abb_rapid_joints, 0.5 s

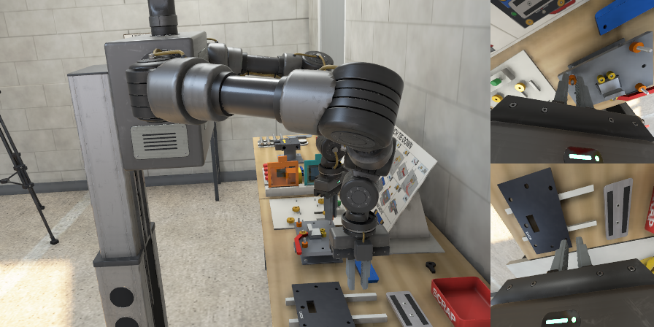R joints 91 37 -125 113 -58 -11 -108, 439 -278 96, 0 0 -100, 100 1 0, 16. L joints 83 11 -114 99 -66 -10 -43, 454 92 76, 0 0 -100, -64 -77 0, 15. Torso joints 857. Base. Camera 232 -1069 637, -1 95 -32, 100 -1 -6
T_ROB_R: MoveAbsJ [91.5,37.1,-124.7,112.8,-57.7,-11.3,-108.3], vmax, fine, tool0;
T_ROB_R: g_MoveTo 16.2;
T_ROB_L: MoveAbsJ [83.2,10.9,-114.1,98.6,-65.8,-10.4,-42.8], vmax, fine, tool0;
T_ROB_L: g_MoveTo 14.5;
Set_torso [857.3];
Set_base [0.0,0.0,0.0];

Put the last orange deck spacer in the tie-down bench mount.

T_ROB_L: MoveAbsJ [81.8,10.6,-114.7,97.0,-64.8,-11.2,-44.1], vmax, fine, tool0;
T_ROB_L: g_MoveTo 0.0;
Set_base [-0.1,0.0,0.0];
